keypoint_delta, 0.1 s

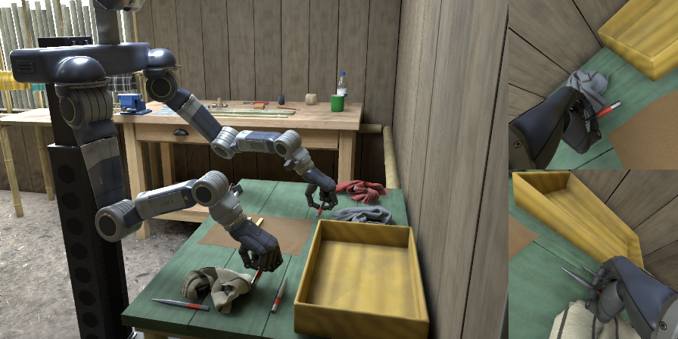R 5 545 906, 0 100 0, 95 0 -30, 1, tips 18 34 106, 19 56 108, 6 44 64, -10 42 57, -22 41 52. L 200 545 1267, 0 100 0, -96 0 29, 1, tips 17 -34 106, 19 -56 108, 6 -45 64, -10 -42 57, -22 -42 52. Base. Camera 580, -1 30 95, 100 2 0

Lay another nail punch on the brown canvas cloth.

R500500500504500499495500501t501504498i501496498m500500501r500500500l501499501 L490500497504500499495500502t501497499i501504498m500500500r500500500l501501500 B500500500
